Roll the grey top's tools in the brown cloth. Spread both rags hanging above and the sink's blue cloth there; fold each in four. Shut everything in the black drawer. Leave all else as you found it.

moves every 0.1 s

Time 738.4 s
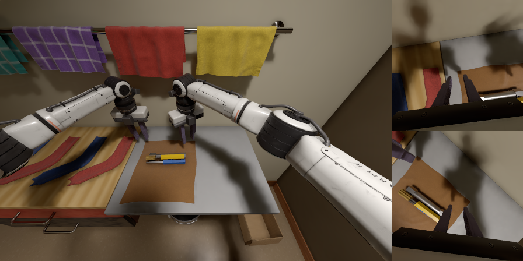C542 R492608356499600507586497551035e547545300 L436612363500599510600500501035e401549290 E500542

R502508507501515501500 L507505501
R501509507501515501500 L507505501
R501509508501515502500 L507505501
R502509508501515502500 L507506501
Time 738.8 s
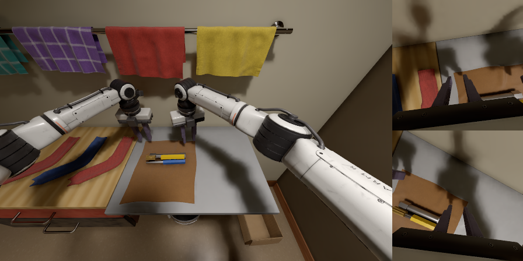C542 R493612359499600509596498529035e545547299 L440614363500599510600500501035e403551291 E500542

R502509508501515501500 L508506501
R501508507501514501500 L507505501
R502507506501512501500 L505504501
R502505505501510501500 L504503501
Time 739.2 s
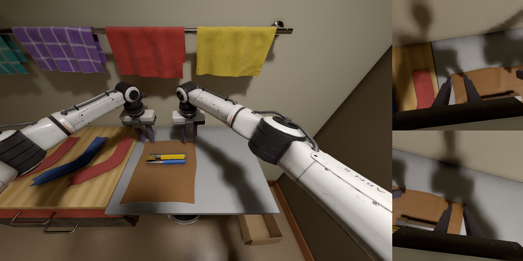C542 R494616363499599510600500508035e543548298 L442616364500599510600500501035e405552291 E500542

R501504503501507501500 L504502501
R500502501500504500500 L502501500
R500501501500501500500
hold
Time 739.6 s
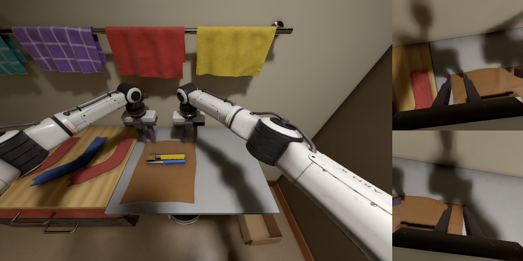C542 R494617363500599511600500501035e542548298 L443617364500599510600500501035e406552292 E500542

L500500500
R500501500 L500501500
R499504500 L500504501
R497507500 L501508501500500501500
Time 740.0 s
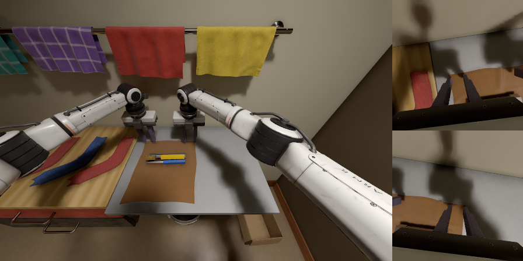C542 R494617364499599511600500501035e541549298 L443617364500599510600500501035e406553292 E500542

R496509501 L501510501
R497509501500501499500 L501509501
hold
R500501500500500500500 L500502500
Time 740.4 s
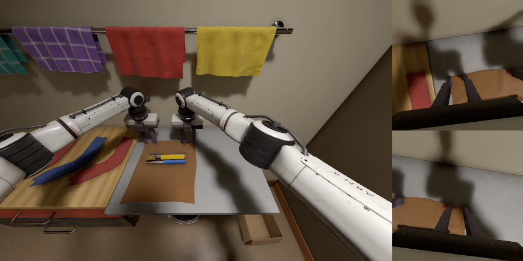C542 R492621364500599510600500501035e537549297 L444621364499599510600500501035e407554292 E500542

L500500500
hold
hold
hold
R500502500 L500502500
